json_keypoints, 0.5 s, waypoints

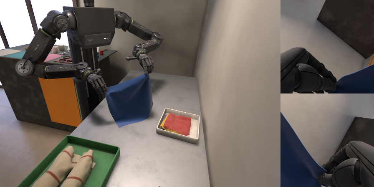R 423 -173 1003, 67 12 -73, 74 -20 64, 0, tips 14 36 104, 19 44 106, 4 39 105, -11 38 102, -23 40 92. L 539 15 1091, 62 -23 -75, -61 46 -64, 0, tips 12 -36 105, 18 -44 106, 2 -38 106, -11 -38 102, -23 -39 92. Base. Camera 1059 -568 1383, -61 63 -48, 71 70 3
{"right": {"points": [342.5, -186.8, 1091.1, 415.4, -170.6, 996.7, 430.2, -174.7, 1009.5], "thumb": [13.9, 36.5, 104.4], "index": [18.9, 43.9, 106.0], "middle": [4.2, 38.8, 105.3], "ring": [-11.0, 38.1, 101.7], "little": [-23.3, 39.8, 92.0]}, "left": {"points": [465.5, 42.6, 1180.9, 533.2, 19.2, 1084.1, 545.4, 10.0, 1097.0], "thumb": [12.2, -36.4, 105.4], "index": [18.3, -43.7, 106.0], "middle": [2.1, -38.3, 105.6], "ring": [-10.6, -38.0, 102.4], "little": [-22.6, -39.3, 91.8]}, "base": [0.0, 0.0, 0.000]}

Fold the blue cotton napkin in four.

{"right": {"points": [366.9, -204.9, 1125.9, 440.0, -188.5, 1031.6, 454.8, -192.4, 1044.5], "thumb": [15.8, 59.8, 93.0], "index": [16.0, 28.0, 98.7], "middle": [3.9, 32.4, 101.3], "ring": [-10.9, 38.6, 101.7], "little": [-23.2, 40.0, 92.0]}, "left": {"points": [493.6, 37.8, 1191.6, 557.9, 8.5, 1094.1, 570.1, -0.8, 1107.0], "thumb": [15.4, -64.3, 92.9], "index": [15.8, -26.0, 98.2], "middle": [4.0, -31.7, 101.9], "ring": [-10.6, -37.9, 102.4], "little": [-23.1, -40.1, 91.8]}, "base": [0.2, 0.2, -0.001]}
